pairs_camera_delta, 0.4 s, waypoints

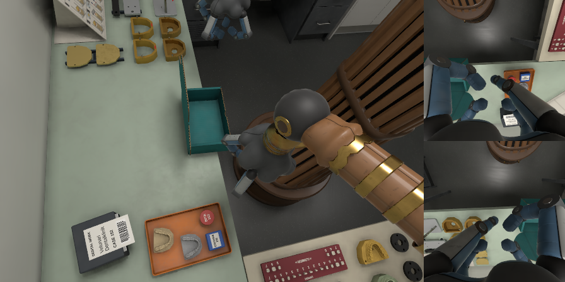R 29 -356 807, -13 39 91, -58 72 -39, 14, tips 0 0 179, 34 0 132, 0 34 132, -34 0 132. L 103 73 633, -12 40 91, 81 58 -14, 15, tips 0 1 179, 35 0 132, 0 -34 132, -34 0 132. Base. Camera 1624, 12 -39 -91

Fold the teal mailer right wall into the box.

R: position x=+1 y=-1 z=+0 grip=+1 thumb thumb_x=+0 thumb_y=+0 thumb_z=-1 index index_x=+0 index_y=+0 index_z=+0 middle middle_x=+0 middle_y=+0 middle_z=+0 ring ring_x=+1 ring_y=+0 ring_z=+1 | L: position x=+0 y=-1 z=+0 grip=+3 thumb thumb_x=+0 thumb_y=+4 thumb_z=+1 index index_x=+1 index_y=+0 index_z=+3 middle middle_x=+0 middle_y=-1 middle_z=+3 ring ring_x=-1 ring_y=+0 ring_z=+3 | base forward=+0 left=+0 turn_left=+0.0
